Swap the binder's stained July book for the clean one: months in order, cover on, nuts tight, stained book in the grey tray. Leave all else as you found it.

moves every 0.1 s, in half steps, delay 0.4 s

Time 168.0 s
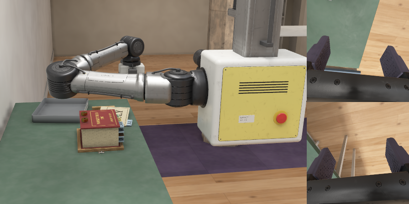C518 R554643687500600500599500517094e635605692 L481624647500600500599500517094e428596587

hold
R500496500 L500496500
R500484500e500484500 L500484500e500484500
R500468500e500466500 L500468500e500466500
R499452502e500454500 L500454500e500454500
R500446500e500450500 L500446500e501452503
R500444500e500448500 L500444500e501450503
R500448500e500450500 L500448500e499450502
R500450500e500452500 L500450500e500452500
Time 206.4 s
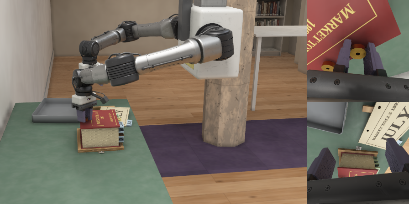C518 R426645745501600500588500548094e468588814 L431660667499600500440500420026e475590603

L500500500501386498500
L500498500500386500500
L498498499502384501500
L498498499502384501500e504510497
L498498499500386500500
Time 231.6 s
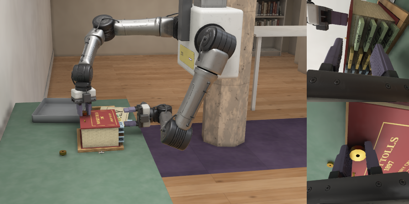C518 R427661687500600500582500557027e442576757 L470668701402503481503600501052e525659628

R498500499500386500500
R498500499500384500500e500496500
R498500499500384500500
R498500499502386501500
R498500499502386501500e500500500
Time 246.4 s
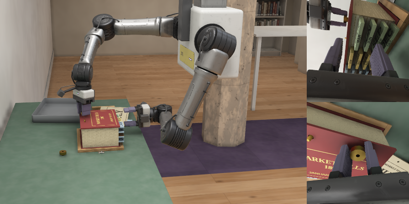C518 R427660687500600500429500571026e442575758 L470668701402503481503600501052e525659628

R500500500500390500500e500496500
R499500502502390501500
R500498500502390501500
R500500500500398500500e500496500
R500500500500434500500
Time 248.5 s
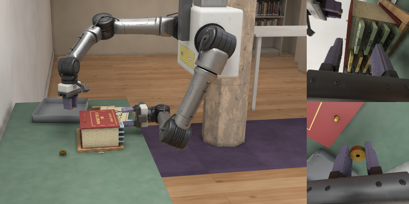C518 R410654687501600500454501411026e442574755 L467668700402503481503600501052e524658628

R496596500 L486474492501500494500
R497576498 L480480482500500496500
R498556499 L474488472
R498536499 L474496460500500500500
R498526499 L476496452500500500500
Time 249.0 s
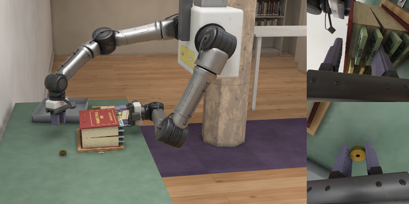C518 R399674687501600500453501411026e444589744 L460665699402507481507600501053e520657628

R497512496 L479496447e492488452
L481496448500500500500
L481496455
L485496464
L493496480
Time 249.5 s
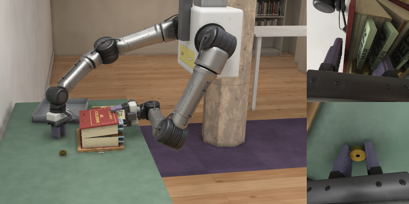C518 R399686687500600500454500411026e446599739 L456664691402510482510599502053e519655621

R498500499500500500516 L498498492499498502460
L500498500500498500460
L500498500500500500460
L500496500500500500460
L500496500499500502460
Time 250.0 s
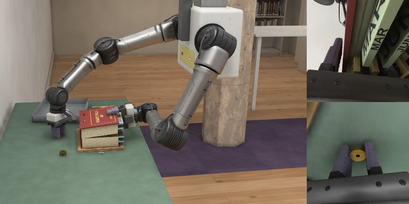C518 R399686687500600500454500411026e447600739 L453664683402511482510599502053e519653613

L500496500499500502460
L500496500499500502460
hold
hold
hold
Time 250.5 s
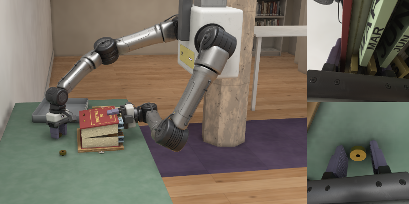C518 R399686687500600500454500411042e447600739 L453665684402511481511599502047e519654613

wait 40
R500498500
R500488500
R498474499500500500532
R497450501e488460518
R499428502499500497500e485444526
R501408503497502496500e482436531
R503400502497502494500e488436537
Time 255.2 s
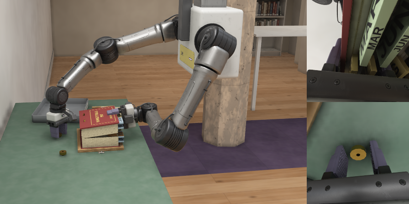C518 R399686687500600500454500411042e446599740 L453665684403511481511599502047e519654614

R504396505495502493500e490434538
R505394507496502491500
R506394506496504491500
R506396506496504491500
R504404505497502494500
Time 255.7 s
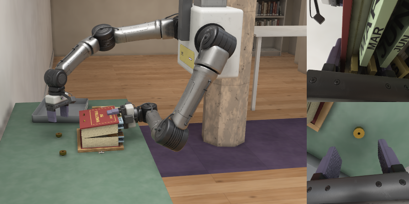C518 R399664687503600498453500412073e443585747 L453665684403512481511599502047e519654614

R504416505497502494500e503454520
R503440502
R501462503497500496500
R500484500499500497500
hold
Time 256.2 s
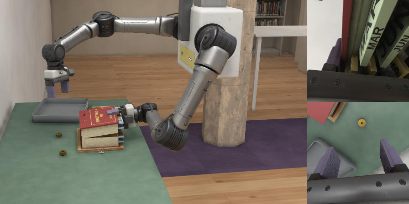C518 R401640689509599495451500413074e442571755 L453665684403511481511599502047e519654614

hold
R500500500
hold
hold
hold
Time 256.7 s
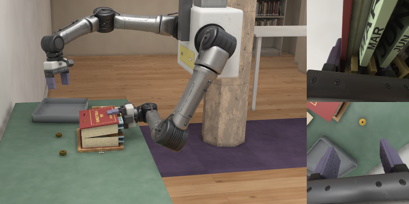C518 R401630689511599494450500413074e442566757 L453665684403511481511599502047e519654614

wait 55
L500492500499500506500
L499490502500500509500
L499484502498500512500
L497480501496500511500
L497476501
L497478501499500506500
L497484501
hold
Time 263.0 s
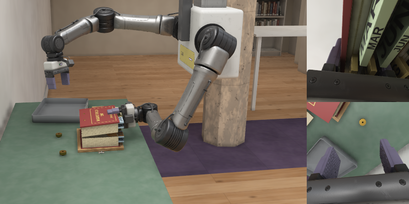C518 R401631689511599494450500413074e442566757 L454663684402508481508600501047e519654614

hold
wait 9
R500500500500504500500 L498484499
R501500498500510500500 L498472499
R504498497502520501500 L496458500e484488496
R506498497502528501500 L496450500
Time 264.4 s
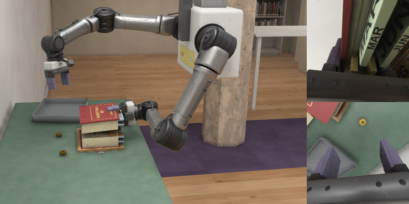C518 R401631689511599494450500413074e442566757 L454660684402507481507600501047e519653614

R509498496502534501500 L497444501
R511500497502538501500 L497446498
R511498497502538501500e502486505 L498450487
R511500497503538499500e503484504 L494454469
R512498495503538499500 L489468437
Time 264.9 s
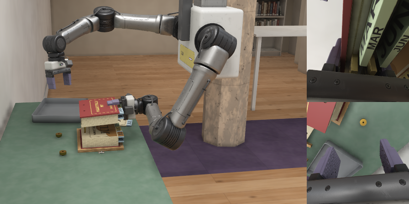C518 R403631689510599493437501423074e442565758 L453652684402507480507600501047e516652613

R512500495502538501500 L486484410e510472416
R510500494502540501500 L486496394e518466402
R510500494502540501500 L484494393e524462403
R511498497503538499500 L484494393e531460407
R511498497503538499500 L486494394e535456412
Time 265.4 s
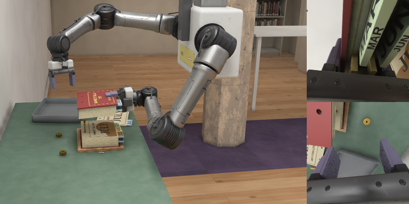C518 R406630688507599492414502449074e443562759 L452643675402507481507600501047e515649607

R512498495502538501500 L486494394e538452416
R512498495503538502500 L486494394e539450421
R511500497502538501500 L484496393e541448427
R511500497502538501500 L485494395e541448434
R511500497503540499500 L487492401e540450445
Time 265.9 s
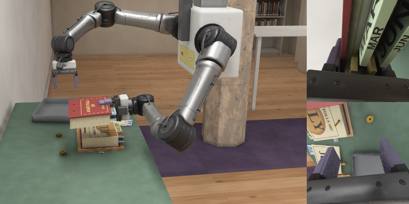C518 R409630687504600492402502482074e443560760 L449643648402507481507600501047e522639582

R514502496503540499500 L489494414e537456454
R517506494502538501500 L491496438e526470471
R519508495502538501500 L495494460e516482484
R521510496503538499500 L496494482e507492492
R522512494503538499500
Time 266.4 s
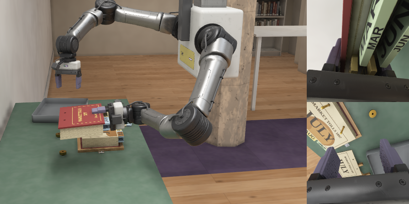C518 R412631686500600494401502517074e444556759 L445643621402507481507600501047e532625564

R525516491503538499500
R530520492501540498500
R533524491501540498500e500494484
R535526490501538498500
R536526488501538498500
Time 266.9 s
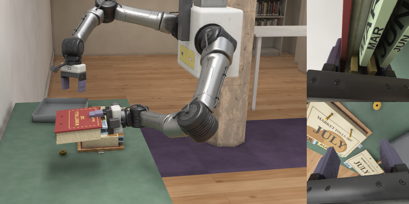C518 R418633685498600496413501550074e444554757 L444643614402507481507600501047e536620559

R538528489501540498500
R538530489501540498500
R538530489501538498500
R539530487501538498500e496522486
R539530487501538498500e496524486
